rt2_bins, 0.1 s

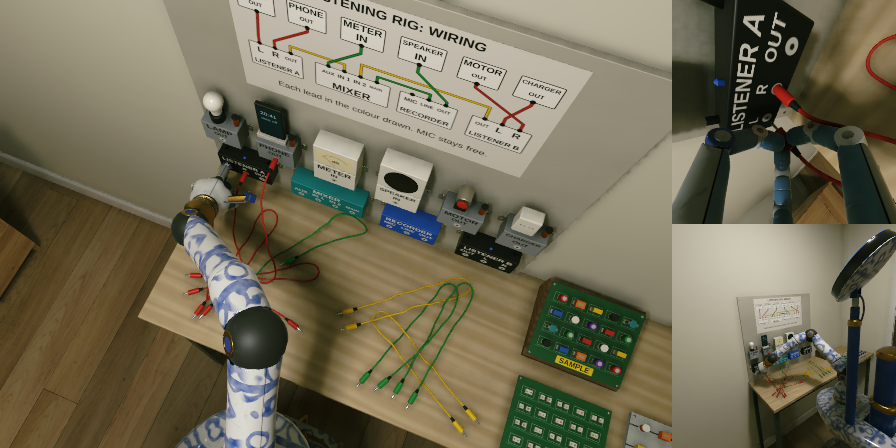R 646 352 108, 72 22 -66, -70 16 -70, 6, tips 0 -8 130, 12 5 134, -11 4 134. Base. Camera 199 -103 1282, 35 13 -93, 38 -92 1

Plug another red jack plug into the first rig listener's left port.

0 130 128 128 128 128 130 255 128 128 128 129 128 128 127 128 128 128 128 128
